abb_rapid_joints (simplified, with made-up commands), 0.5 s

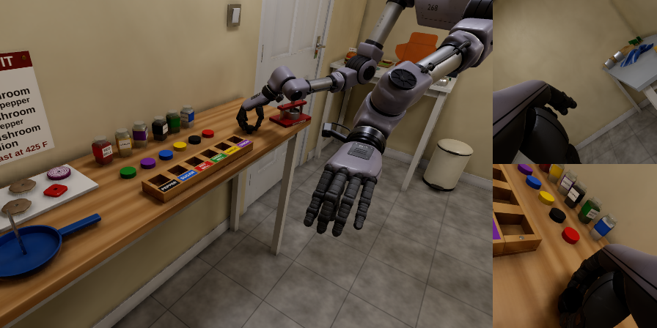R joints 16 -1 69 -23 -54 38, 570 -316 888, 0 -1 -100, 86 -50 0, 30, tips 15 25 124, 23 70 125, 5 70 125, -12 64 121, -32 64 109. L joints 71 8 2 115 23 -106, 807 375 1060, 40 28 -88, -76 -44 -48, 96, tips 15 12 123, 26 -105 124, 5 -106 125, -16 -106 122, -40 -102 103. Torso joints 695. Base. Camera 1117 652 1383, -42 -75 -51, -89 45 8
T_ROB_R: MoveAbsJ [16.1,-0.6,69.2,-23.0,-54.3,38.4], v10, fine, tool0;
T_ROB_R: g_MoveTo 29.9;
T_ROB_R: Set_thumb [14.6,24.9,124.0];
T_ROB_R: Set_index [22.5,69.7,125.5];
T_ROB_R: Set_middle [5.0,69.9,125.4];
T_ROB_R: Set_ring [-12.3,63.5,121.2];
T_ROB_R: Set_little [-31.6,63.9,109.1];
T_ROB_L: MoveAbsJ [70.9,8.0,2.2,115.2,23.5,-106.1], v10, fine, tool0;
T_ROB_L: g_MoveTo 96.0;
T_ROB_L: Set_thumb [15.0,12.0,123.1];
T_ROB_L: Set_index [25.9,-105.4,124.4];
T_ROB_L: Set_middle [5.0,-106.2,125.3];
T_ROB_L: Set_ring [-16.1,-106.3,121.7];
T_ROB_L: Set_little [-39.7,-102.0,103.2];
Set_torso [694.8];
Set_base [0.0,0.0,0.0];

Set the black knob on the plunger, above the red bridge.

T_ROB_R: MoveAbsJ [8.3,2.6,92.8,-12.3,-67.0,25.0], v200, fine, tool0;
T_ROB_R: g_MoveTo 15.3;
T_ROB_R: Set_thumb [16.9,42.2,119.3];
T_ROB_R: Set_index [21.5,57.7,122.4];
T_ROB_R: Set_middle [5.0,63.4,123.0];
T_ROB_R: Set_ring [-12.3,63.4,121.2];
T_ROB_R: Set_little [-32.0,64.3,109.2];
T_ROB_L: MoveAbsJ [71.1,8.0,1.8,114.8,23.4,-105.7], v10, fine, tool0;
Set_base [0.2,0.0,0.0];
